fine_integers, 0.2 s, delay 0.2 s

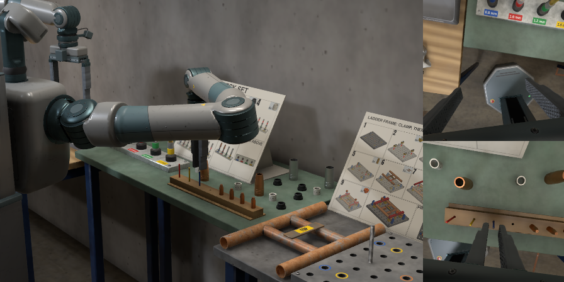R 387 -396 92, 0 0 -100, -30 -96 0, 20. L 384 119 241, 0 0 -100, 0 -100 0, 128. Base. Camera -1234 -1517 757, 80 53 -29, 55 -83 -1
38660,-39622,9180,-31054,4707,-28,1998,38352,11919,24114,-31401,-28,33,12800,0,0,0

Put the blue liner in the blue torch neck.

38555,-39565,7019,-31048,4694,-21,1998,38378,11922,24102,-31397,-27,52,12800,2,4,-1
